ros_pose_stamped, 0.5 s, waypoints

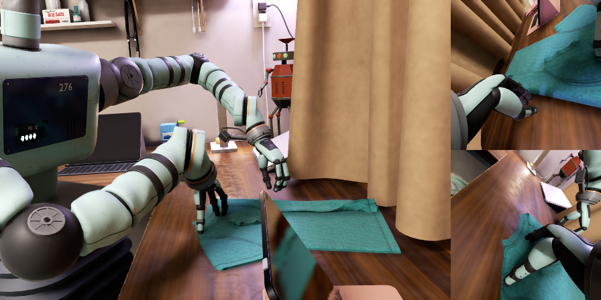R 371 160 763, 0 1 -100, -2 100 1, 81, tips 13 -7 104, 18 85 106, 3 88 105. L 455 335 790, 0 0 -100, -91 42 0, 13, tips 13 -27 105, 18 -52 105, 3 -51 106. Base. Camera 729 -503 1074, -42 88 -21, 91 42 -6
right_pose: {position: {x: 0.3710, y: 0.1595, z: 0.7631}, orientation: {x: 0.012, y: -1.000, z: -0.005, w: 0.001}}
right_gripper: {position: 0.0806}
right_thumb: {thumb_x: 0.0128, thumb_y: -0.0074, thumb_z: 0.1042}
right_index: {index_x: 0.0176, index_y: 0.0853, index_z: 0.1055}
right_middle: {middle_x: 0.0026, middle_y: 0.0884, middle_z: 0.1047}
left_pose: {position: {x: 0.4546, y: 0.3348, z: 0.7904}, orientation: {x: -0.538, y: 0.843, z: 0.000, w: 0.002}}
left_gripper: {position: 0.0125}
left_thumb: {thumb_x: 0.0125, thumb_y: -0.0265, thumb_z: 0.1048}
left_index: {index_x: 0.0175, index_y: -0.0520, index_z: 0.1054}
left_middle: {middle_x: 0.0034, middle_y: -0.0514, middle_z: 0.1056}
base: {forward: 0.0000, left: 0.0000, turn_left: 0.000}

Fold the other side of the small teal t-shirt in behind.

right_pose: {position: {x: 0.3517, y: 0.1393, z: 0.7609}, orientation: {x: 0.024, y: -1.000, z: -0.001, w: -0.001}}
right_gripper: {position: 0.0605}
right_thumb: {thumb_x: 0.0125, thumb_y: 0.0059, thumb_z: 0.1071}
right_index: {index_x: 0.0175, index_y: 0.0775, index_z: 0.1075}
right_middle: {middle_x: 0.0037, middle_y: 0.0816, middle_z: 0.1057}
left_pose: {position: {x: 0.4549, y: 0.3350, z: 0.7901}, orientation: {x: -0.538, y: 0.843, z: 0.001, w: 0.002}}
left_gripper: {position: 0.0120}
left_index: {index_x: 0.0175, index_y: -0.0516, index_z: 0.1049}
left_middle: {middle_x: 0.0034, middle_y: -0.0513, middle_z: 0.1056}
